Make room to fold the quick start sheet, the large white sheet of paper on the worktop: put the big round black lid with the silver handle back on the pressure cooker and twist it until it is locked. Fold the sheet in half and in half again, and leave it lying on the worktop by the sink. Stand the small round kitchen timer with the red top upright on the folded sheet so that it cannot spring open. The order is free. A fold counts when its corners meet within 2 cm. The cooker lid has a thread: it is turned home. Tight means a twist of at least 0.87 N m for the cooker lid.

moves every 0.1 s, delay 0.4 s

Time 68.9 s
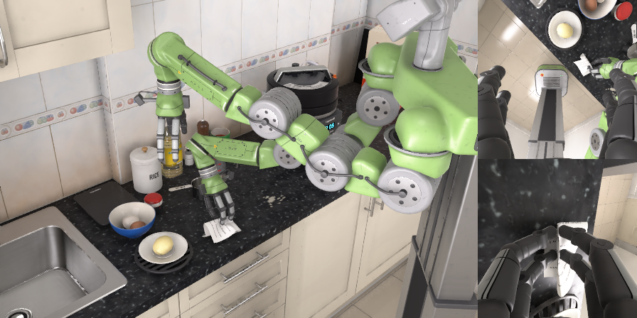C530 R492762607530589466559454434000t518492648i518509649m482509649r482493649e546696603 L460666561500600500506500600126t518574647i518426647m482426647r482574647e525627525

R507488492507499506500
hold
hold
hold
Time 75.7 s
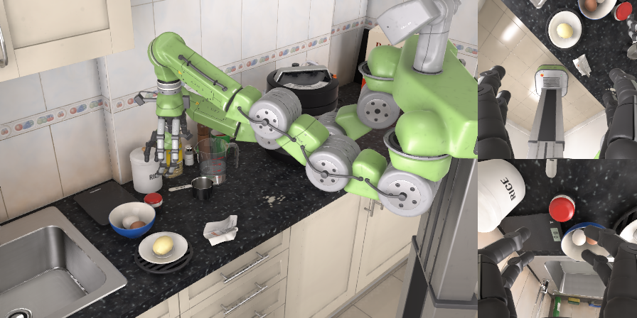C530 R435727629467594499550517415067t518459646i518542646m482542647r482458646e530680607 L460666561500600500506500600126t518574647i518426647m482426647r482574647e525627525

R502511499e499509500 L503512498e498513500
R502519499e499518500 L502520498e498521500
R501524499e498522500 L502525498e498526500
R500526499e498522500 L502527498e499528500
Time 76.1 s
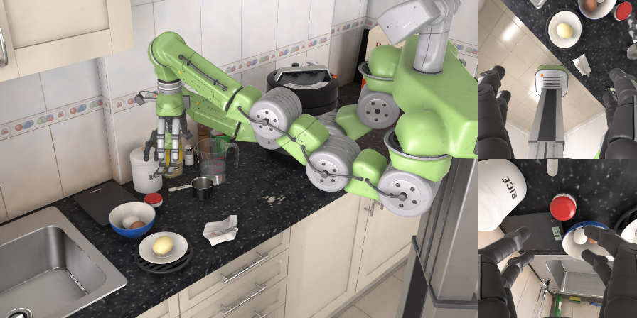C530 R435727629466594499550517415067t518459646i518542646m482542647r482458646e530680607 L460666561500600500506500600126t518574647i518426647m482426647r482574647e525627525

R501524498e499521500 L503525497e499526500
R503521498e499520500 L504521497e499523500
R503518499e499519500 L504519497e498521500
R502519499e498519500 L503520498e498521500
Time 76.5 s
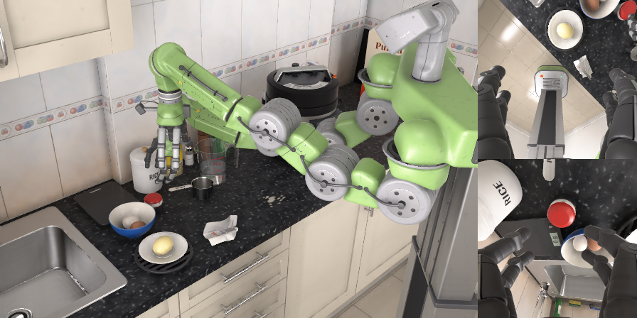C530 R435735630466594499550517415067t518459646i518542646m482542647r482458646e530687607 L460674561500600500506500600126t518574647i518426647m482426647r482574647e525635525

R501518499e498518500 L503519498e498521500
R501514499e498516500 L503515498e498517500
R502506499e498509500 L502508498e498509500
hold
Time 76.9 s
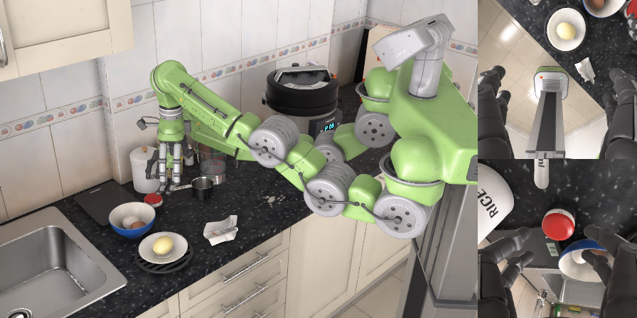C530 R435746630466594499550517415067t518459646i518542646m482542647r482458646e530697607 L460685561500600500506500600126t518574647i518426647m482426647r482574647e525645525

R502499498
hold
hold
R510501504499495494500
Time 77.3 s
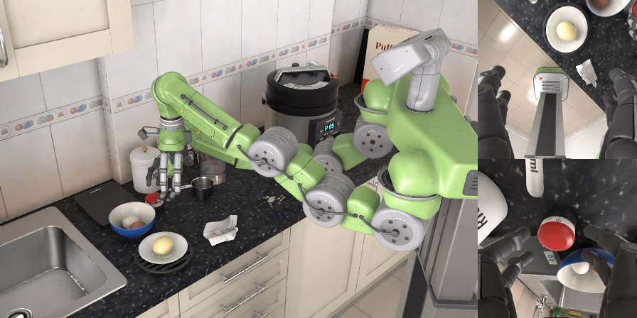C530 R435752630466594499550517415067t518459646i518542646m482542647r482458646e530705607 L460691561500600500506500600126t518574647i518426647m482426647r482574647e525652525

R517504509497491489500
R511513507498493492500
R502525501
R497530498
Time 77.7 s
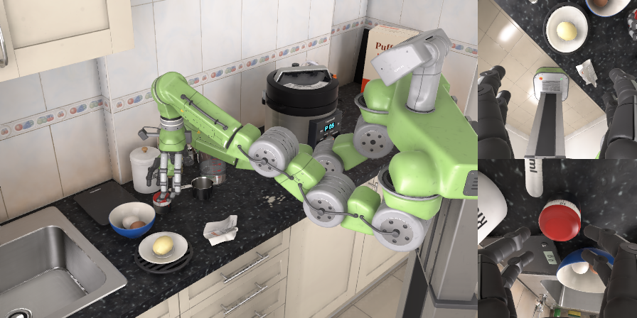C530 R435752629466594499550517415067t518459646i518542646m482542647r482458646e530705607 L460691561500600500506500600126t518574647i518426647m482426647r482574647e525652525

R496528496
R498516497
R501504498
L504499498
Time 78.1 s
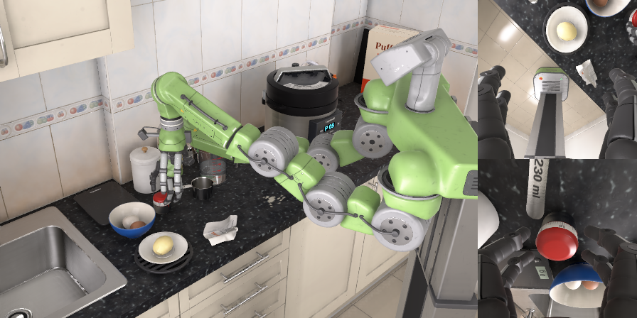C530 R439759632477597494559509420067t518459646i518542646m482542647r482458646e527700610 L460691561500600500506500600126t518574647i518426647m482426647r482574647e525652525

Rt500503500i500497500m500497500r500503500
Rt500509500i500492500m500492500r500508500
Rt500512500i500488500m500488500r500512500
Rt500512500i500488500m500488500r500512500
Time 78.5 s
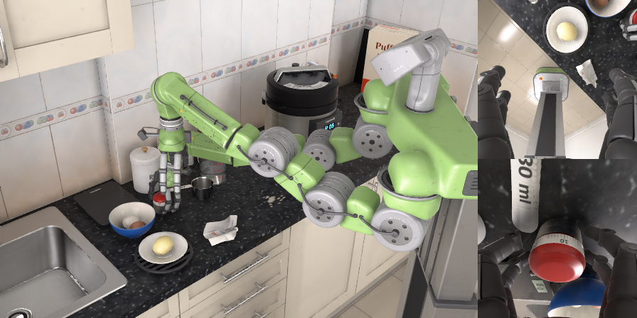C530 R437767632477597494559509420067t518459646i518542646m482542647r482458646e525699610 L460691561500600500506500600126t518574647i518426647m482426647r482574647e525652525

Rt500501500i500498500m500498500r500502500
Rt500502499i500495499m500495499r500505499
Rt500507498i500489497m500489497r500511497
Rt500510498i500486497m500486497r500515497
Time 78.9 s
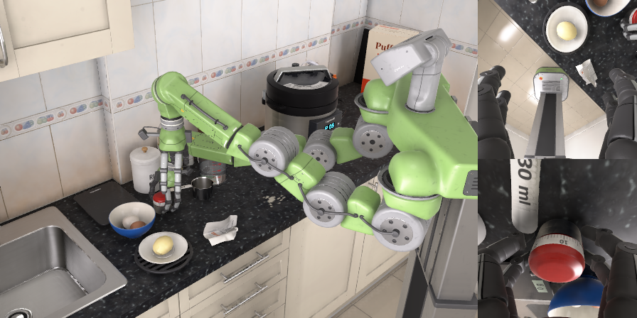C530 R437767632477597494559509420054t518466647i518536647m482536647r482465646e526699610 L460691561500600500506500600126t518574647i518426647m482426647r482574647e525652525

Rt500509498m500487497r500514497
hold
hold
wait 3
R503498498
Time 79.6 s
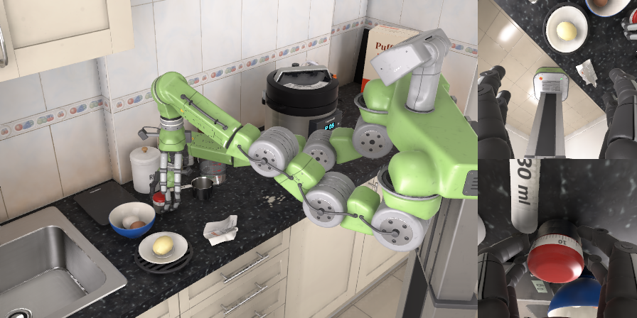C530 R437767632477597494559509420047t518469646i518532646m482532646r482468646e526699610 L460691561500600500506500600126t518574647i518426647m482426647r482574647e525652525

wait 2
R504481497
R505464495499500500500
R511460493
R521465491
R534479489
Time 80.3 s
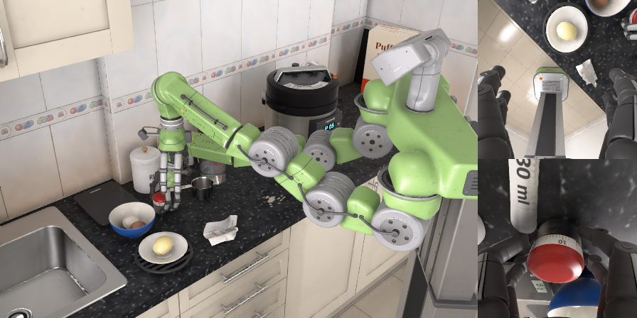C530 R438766631477597494559509420047t518469646i518532646m482532646r482468646e526700610 L460691561500600500506500600126t518574647i518426647m482426647r482574647e525652525

R543491488
R548497488
R548497488
R548498488
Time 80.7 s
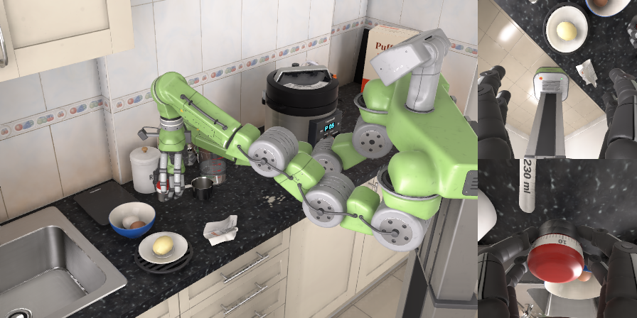C530 R443751629476597493558509419047t518469646i518532646m482532646r482468646e530702609 L460691561500600500506500600126t518574647i518426647m482426647r482574647e525652525

R547499487
R543501483
R538504478
R530507471500500497500
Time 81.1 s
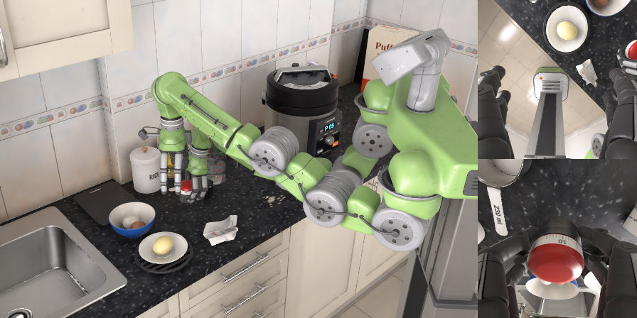C530 R464750624476597493558509419047t518469646i518532646m482532646r482468646e545715604 L460691561500600500506500600126t518574647i518426647m482426647r482574647e525652525

R521510469
R511507480
Re502494497
R501499499500500499500
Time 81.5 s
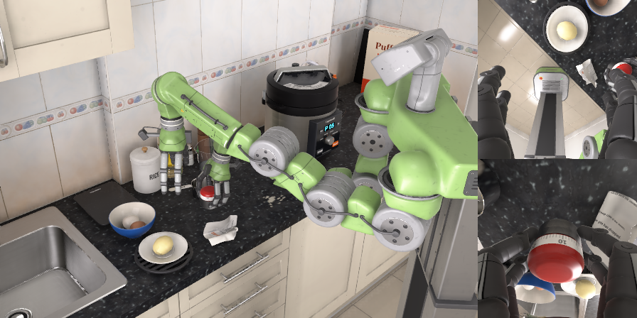C530 R481752616476597493558509419047t518469646i518532646m482532646r482468646e561723599 L460691561500600500506500600126t518574647i518426647m482426647r482574647e525652525

hold
hold
hold
hold
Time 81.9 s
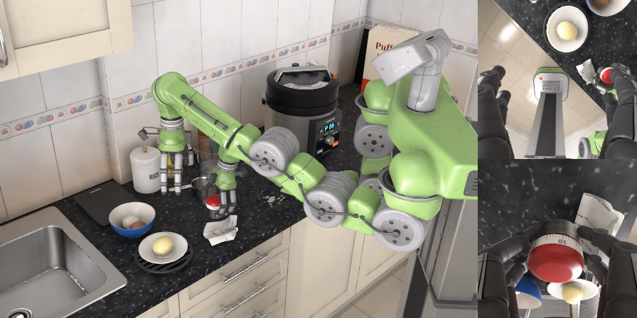C530 R485754609478597494558508419047t518469646i518532646m482532646r482468646e566725594 L460691561500600500506500600126t518574647i518426647m482426647r482574647e525652525

hold
R500499499
hold
hold
hold
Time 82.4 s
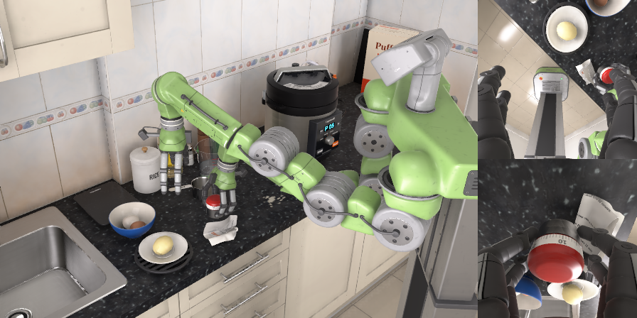C530 R485754609479598494558508419047t518469646i518532646m482532646r482468646e566725594 L460691561500600500506500600126t518574647i518426647m482426647r482574647e525652525

R506500489
R510503479
R512505476
R512506478t500511498i500484497m500484497r500516497
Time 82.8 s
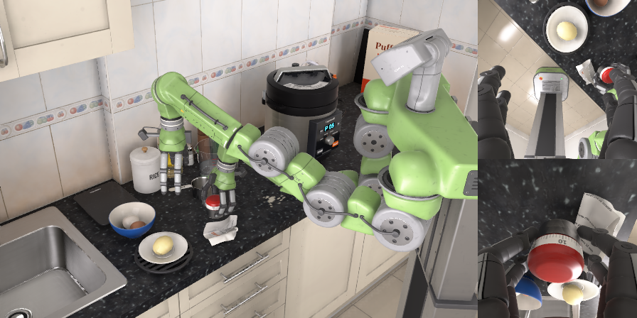C530 R485754609479598494558507419047t518469646i518532646m482532646r482468646e566725595 L460691561500600500506500600126t518574647i518426647m482426647r482574647e525652525

R511509480
R509512483
R507514486
R505514489
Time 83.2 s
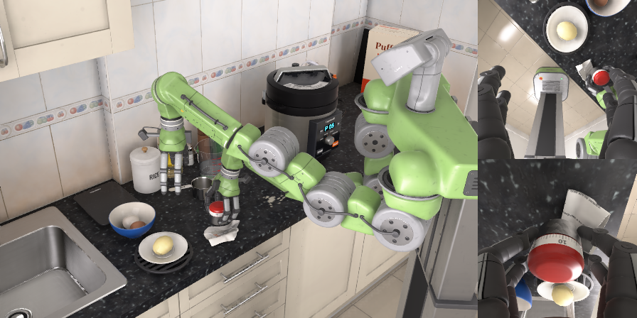C530 R488756601479597494558508419047t518469646i518532646m482532646r482468646e570727592 L460691561500600500506500600126t518574647i518426647m482426647r482574647e525652525

R504512492t500511497i500483496m500483496r500516496
R503510495
R502505497
hold
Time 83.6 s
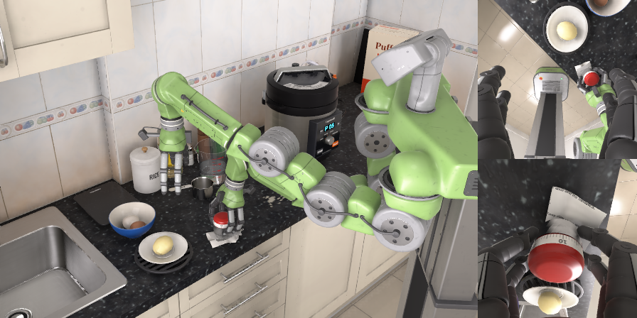C530 R492762595479598494558508419046t518470646i518532646m482532647r482468646e575731589 L460691561500600500506500600126t518574647i518426647m482426647r482574647e525652525

hold
R501500499t500507499i500487498m500487498r500512498
Rt500492501i500503501m500503501r500496501
Rt500475501i500522501m500523501r500477501
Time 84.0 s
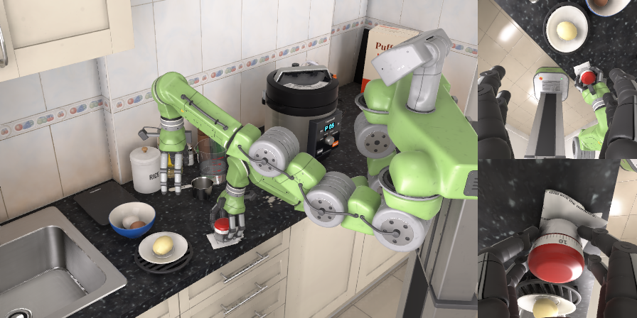C530 R492766593479598494558508419046t519470646i518532646m482532647r482469646e577734588 L460691561500600500506500600126t518574647i518426647m482426647r482574647e525652525

Rt500470500i500529500m500529500r500471500
Rt500476499i500531498m500527499r500473499
Ri500524496m500514498r500486498
Ri500516496m500505499r500495499
hold
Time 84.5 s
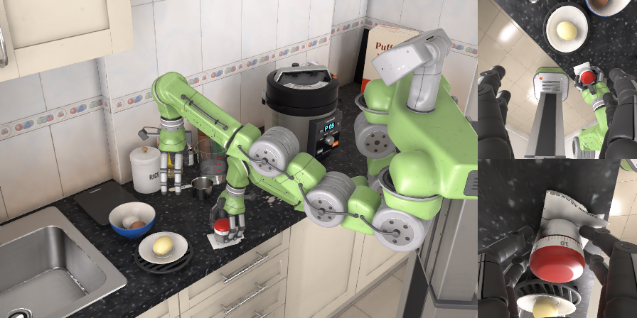C530 R492766593479598494559508419069t519455648i518541648m482542648r482458648e577734588 L460691561500600500506500600126t518574647i518426647m482426647r482574647e525652525

Ri500502499
Ri500494502
Ri500492502
Ri500492502
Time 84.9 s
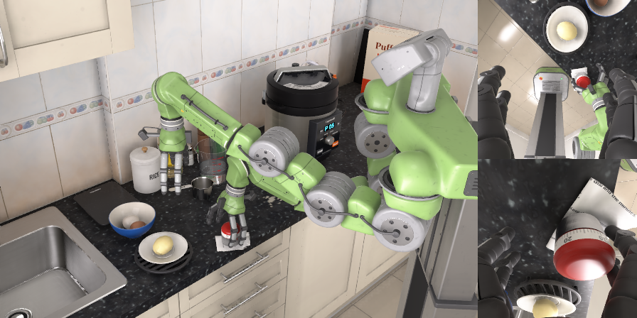C530 R492766593479598494559508419114t519438647i518569645m482562647r482438647e577734588 L460691561500600500506500600126t518574647i518426647m482426647r482574647e525652525

R501494499501495500500
R501486499502488499500
R501484499503483498500i500497501
R500487499503482497500i500498501
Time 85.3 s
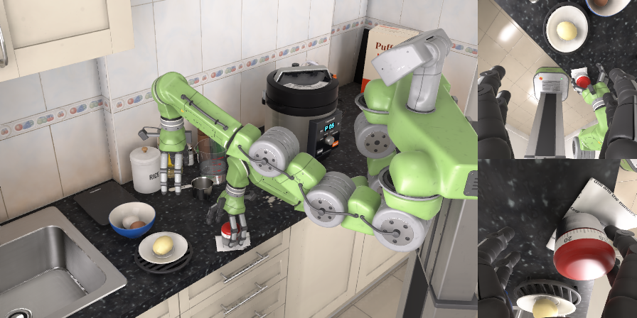C530 R492766593479598494558508419111t519438647i518565646m482562647r482438647e577734588 L460691561500600500506500600126t518574647i518426647m482426647r482574647e525652525

R500492498503482497500i500499500
R500496498503482497500
R501499499503482497500
R501499499503482498500
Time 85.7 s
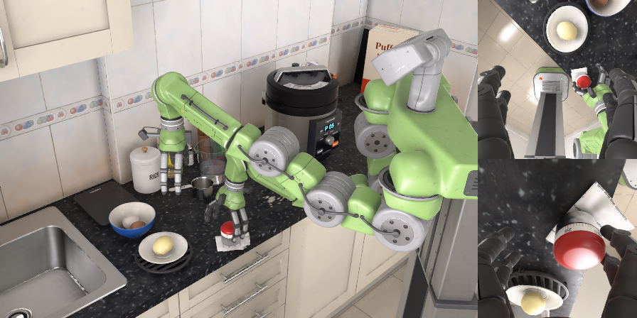C530 R492761593482598493573508432108t519438647i518562646m482562647r482438647e575730588 L460691561500600500506500600126t518574647i518426647m482426647r482574647e525652525

R501499499503482498500
R500499499504482497500
R500499499504482497500
R501499499503482497500
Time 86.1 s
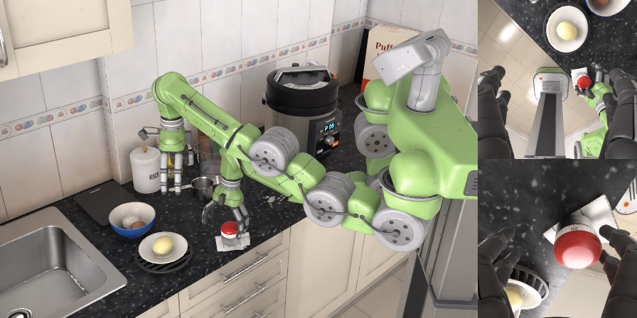C530 R492760593489599493589507455107t519438647i518561646m482562647r482438647e572725589 L460691561500600500506500600126t518574647i518426647m482426647r482574647e525652525

R501499499503482497500
R501499498503482497500
R502500500503482498500
R505502503502482499500
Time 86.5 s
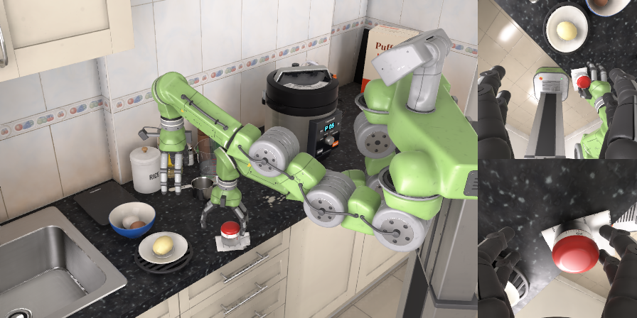C530 R492760593495600496598504482107t519438647i518561646m482562647r482438647e569721588 L460691561500600500506500600126t518574647i518426647m482426647r482574647e525652525

R508504505501482500500
R509505507501482500500
R508504506500486500500
hold
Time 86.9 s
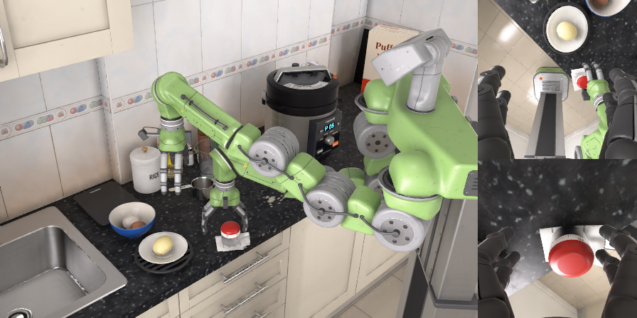C530 R492761593499600499599501510107t519438647i518561646m482562647r482438647e567718588 L460691561500600500506500600126t518574647i518426647m482426647r482574647e525652525

R501499500500499500500
hold
hold
hold
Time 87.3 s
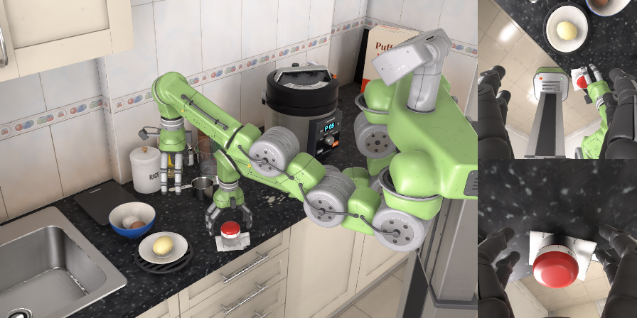C530 R495763596500600499594501533107t519438647i518561646m482562647r482438647e571717588 L460691561500600500506500600126t518574647i518426647m482426647r482574647e525652525

R503500494t500503500i500497500m500498500r500503500
R504501490t500508500i500491500m500492500r500509500
R504501488t500512500i500487500m500489500r500512500
R504500488i500487500m500489500r500512500
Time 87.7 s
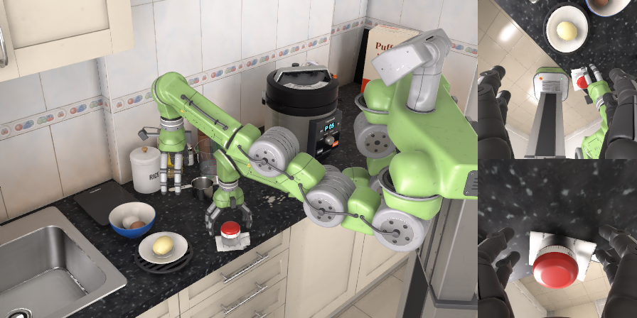C530 R495763596500600499594500533107t519438647i518561646m482562647r482438647e570717588 L460691561500600500506500600126t518574647i518426647m482426647r482574647e525652525

R504500488t500507500i500487500m500489500r500512500
R504501488t500504500i500487500m500488500r500512500
Rt500504500i500488500m500488500r500512500
Rt500506500i500488500m500488500r500512500
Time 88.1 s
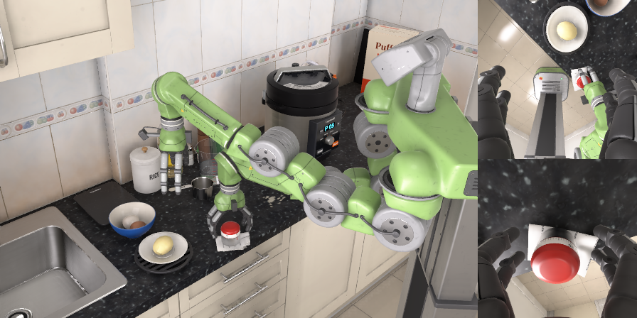C530 R496763592500600500594500533088t519447647i518552646m482554647r482447646e572718587 L460691561500600500506500600126t518574647i518426647m482426647r482574647e525652525

R501499499t500508500i500488500m500488500r500512500
Rt500509500i500490500m500488500r500512500
Rt500511500i500499500m500494500r500501500
Rt500512500i500501500m500500499r500499500
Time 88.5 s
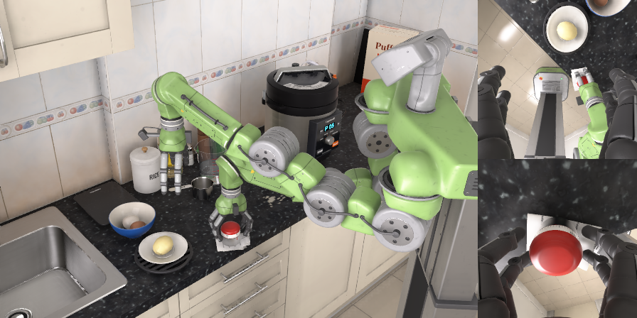C530 R497764589500600500594500533068t519453647i518537646m482541647r482461646e573719586 L460691561500600500506500600126t518574647i518426647m482426647r482574647e525652525

Rt500512500m500501500
Rt500500499i500492499m500492499r500508499
Rt500502499i500484497m500484497r500514498
Rt500505498i500479495m500479495r500518496
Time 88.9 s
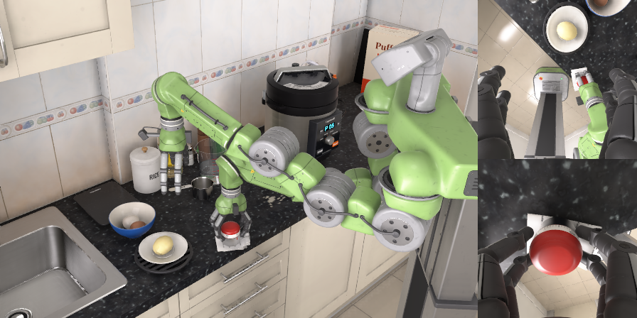C530 R497764589500600499594500533050t519465647i518531647m482532647r482466647e573719586 L460691561500600500506500600126t518574647i518426647m482426647r482574647e525652525

Rt500508498i500483496m500483496
Ri500486496m500485496
hold
hold
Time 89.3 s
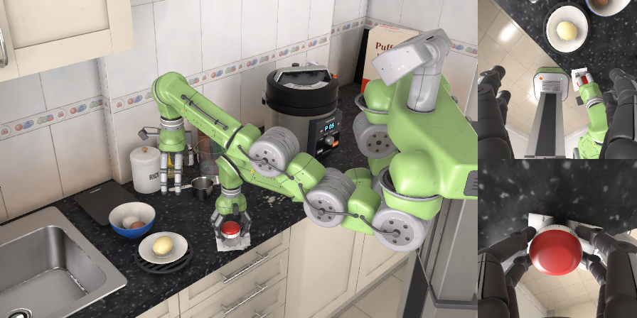C530 R497764589500600499594500533047t519466647i518529647m482530647r482467647e573719586 L460691561500600500506500600126t518574647i518426647m482426647r482574647e525652525

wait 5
R498499502
R496499504
R496499505
R496500505
R496500505
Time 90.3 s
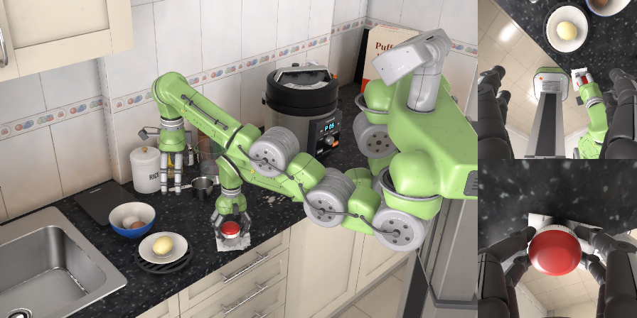C530 R497764589500600499594500533046t519467646i518529646m482529647r482467647e573719586 L460691561500600500506500600126t518574647i518426647m482426647r482574647e525652525

R497499505
hold
hold
hold
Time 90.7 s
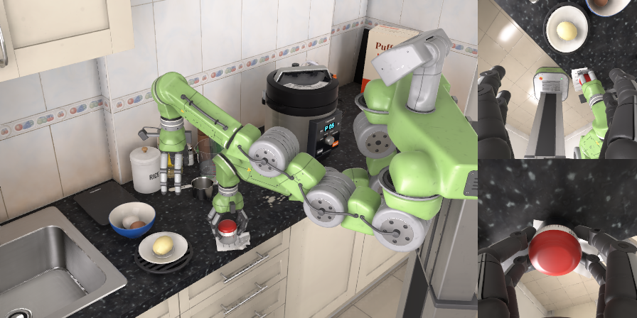C530 R495764592500600499594500533046t519467646i518529646m482529647r482467647e571718587 L460691561500600500506500600126t518574647i518426647m482426647r482574647e525652525

R501494499t500506499i500489498m500489498r500514497
R501489499t500502499i500496499m500496499r500505499
R501490499501506500500t500499500i500501500m500501500r500499500
R502494499501512500500t500499500i500501500m500501500r500499500
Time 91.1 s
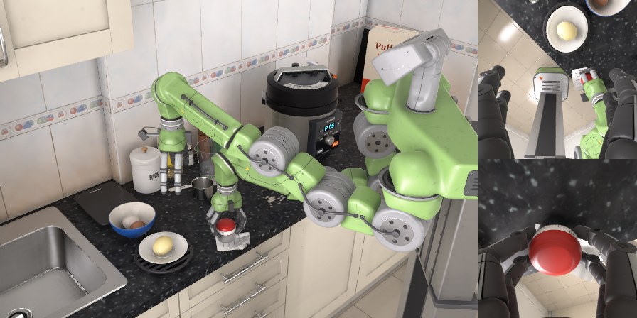C530 R494764593500600499594500533046t519467646i518529646m482529647r482467647e569718588 L460691561500600500506500600126t518574647i518426647m482426647r482574647e525652525

R502497498500515500500t500498500i500502500m500502500r500498500
R502499498500517500500t500498500i500502500m500502500r500498500
R501499499500517500500t500494500i500507500m500507500r500495500
R501499499500517500500t500489500i500514500m500513500r500490500
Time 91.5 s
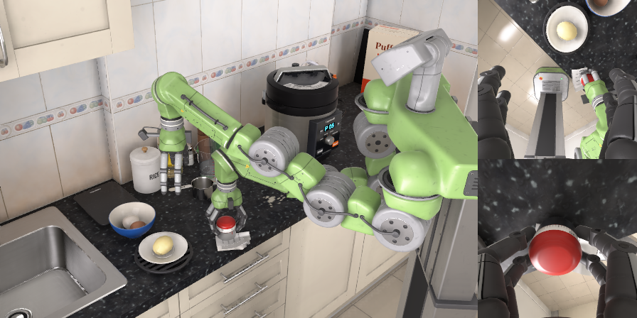C530 R494761593500600500596500527049t519466646i518530647m482531647r482465647e569717587 L460691561500600500506500600126t518574647i518426647m482426647r482574647e525652525

R501499499500517500500i500513500m500513500
R502499498500517500500t499495501
R502499498500518500500t499499501
R502499498500518500500t499500500i500502500
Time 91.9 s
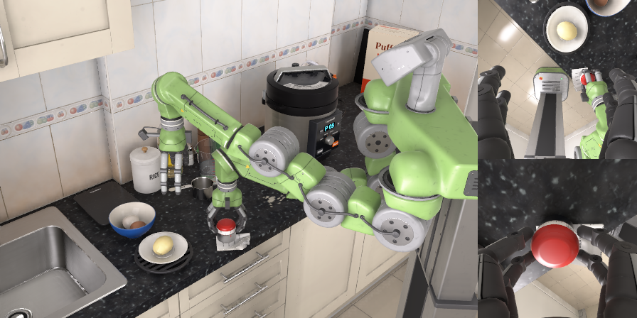C530 R494760593500600500600500502057t519461646i518534647m482535647r482462647e569718587 L460691561500600500506500600126t518574647i518426647m482426647r482574647e525652525

R501499499500517500500
R501499499500517500500
R502499499500517500500
R502500499501517500500
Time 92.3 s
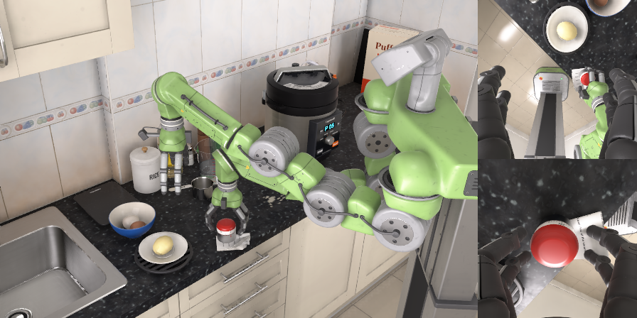C530 R494760592500600500597500475075t518454647i518545647m482546647r482454647e569719587 L460691561500600500506500600126t518574647i518426647m482426647r482574647e525652525

R501500499501517500500
R501500498500517500500
R502503498500514500500
R502507498500511500500
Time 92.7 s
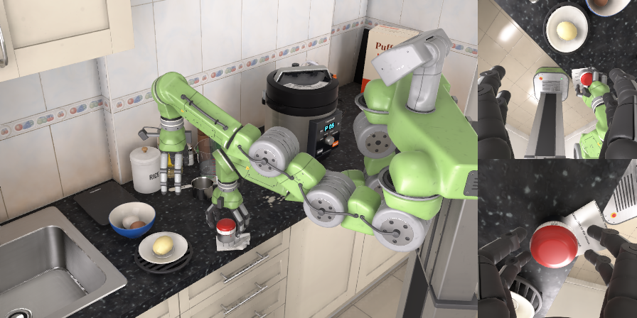C530 R495760592500600500587500450076t518454646i518546647m482546647r482454647e568721587 L460691561500600500506500600126t518574647i518426647m482426647r482574647e525652525

R501513499500506500500
R501517499
R501515499
R501510499t500503500i500498500m500498500r500502500
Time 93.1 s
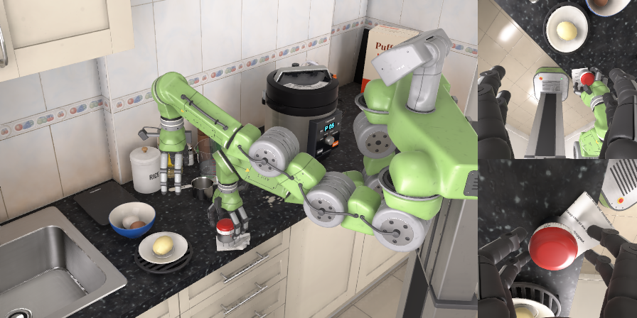C530 R495762592500600500573500431076t518454646i518546647m482546647r482454647e568723587 L460691561500600500506500600126t518574647i518426647m482426647r482574647e525652525

R501505500t500509500i500492500m500492500r500508500
R500501501t500512500i500488500m500488500r500511500
Rt500502500i500495500m500496500r500504500
R499500501t500506500i500489499m500490499r500509499
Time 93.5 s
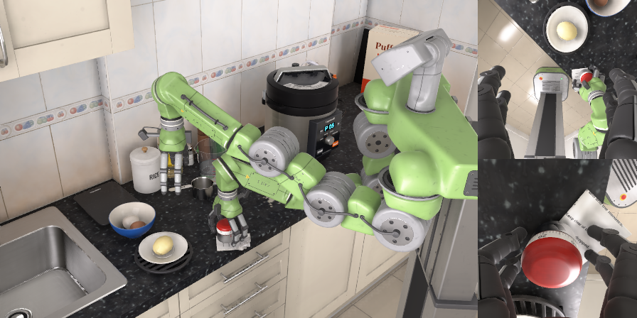C530 R495768592500600500570500429076t518454646i518546647m482546647r482454647e569728587 L460691561500600500506500600126t518574647i518426647m482426647r482574647e525652525

R499500501t500503500i500497500m500497500r500504500
R499499501t500503500r500504500
R500499501t500507499i500491499m500490499r500510499
R500499501t501500500i500498500m500499500r500501500
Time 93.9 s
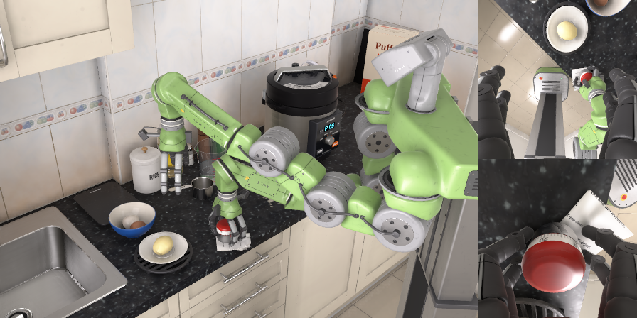C530 R494769592500600500570500429061t518462647i518539647m482538647r482462647e568728587 L460691561500600500506500600126t518574647i518426647m482426647r482574647e525652525

R499499501r500499500
R499500501t500498500r500498500
hold
hold
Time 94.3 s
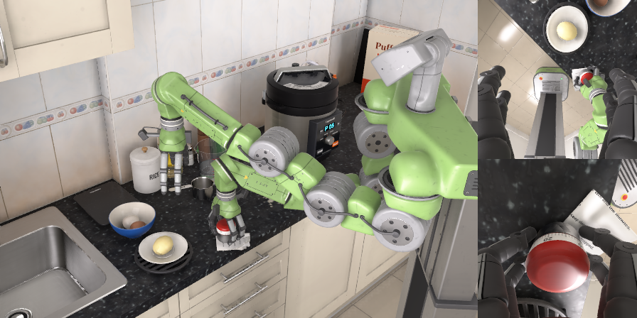C530 R494769593500600500570500429049t518468646i518533646m482533647r482468647e568728588 L460691561500600500506500600126t518574647i518426647m482426647r482574647e525652525

hold
R501500500501500501500
Rm500499500
R499500499501500501500
R497500499
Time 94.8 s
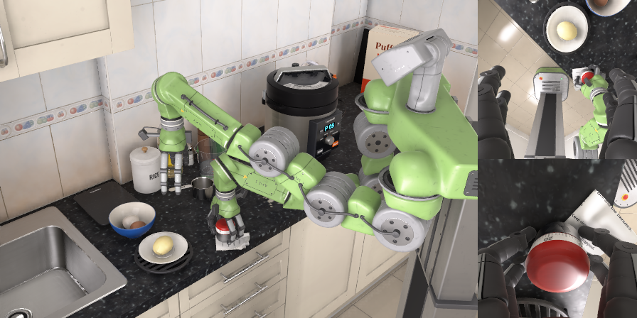C530 R493769594500600500571500429052t518466646i518534647m482534647r482466647e567728588 L460691561500600500506500600126t518574647i518426647m482426647r482574647e525652525

R496500498
R495501498
R495500498
R496500498
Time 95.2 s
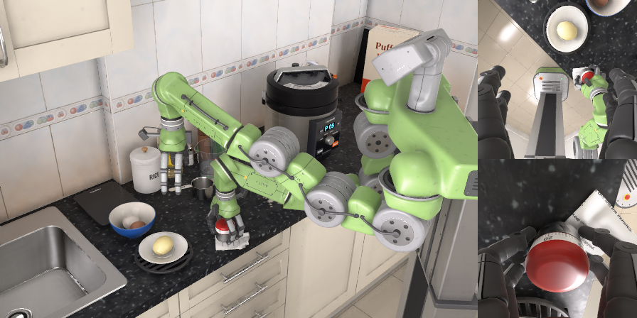C530 R492769594499600501571501429052t518466646i518534647m482534647r482466647e567728588 L460691561500600500506500600126t518574647i518426647m482426647r482574647e525652525

hold
R500500499
Ri500499500
hold
